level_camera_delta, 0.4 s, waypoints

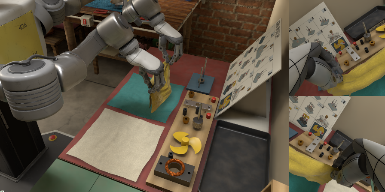R 29 524 704, 5 100 5, 92 -3 -39, 0, tips 18 44 133, 24 59 135, 6 62 135, -11 55 131. L 101 524 872, 0 100 -8, -92 3 39, 0, tips 18 -46 133, 24 -61 135, 7 -59 135, -11 -54 132. Base. Camera 677, 0 63 78, 100 -1 0

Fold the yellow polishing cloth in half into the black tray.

R499498498501500500499t501517493i498489495m499494497r500501500 L499498499500500500500t501484493i498512495m499504497r500500500 B500499500
